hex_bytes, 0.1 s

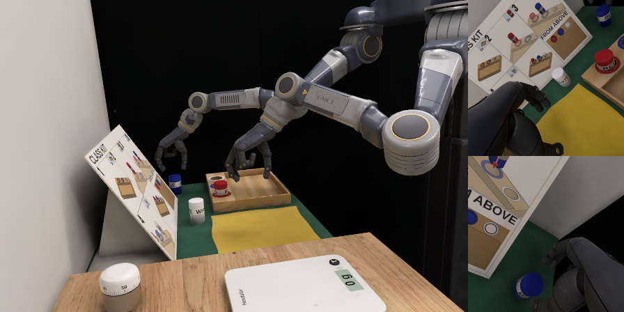R -230 326 1205, 0 100 0, -100 0 0, 54, tips 15 12 124, 24 81 125, 6 81 125, -10 40 66, -21 39 59. L 25 278 900, 1 100 0, 100 -1 -6, 60, tips 15 -10 125, 24 -84 125, 6 -84 125, -10 -40 66, -21 -39 59. Base. Camera 422, -2 24 97, 100 7 0

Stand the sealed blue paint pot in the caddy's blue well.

8037FE8768008008008AF8008008008008008008007F480080080080080080080080080080080080080060A800800800800800800800800800800800800800800800800800800
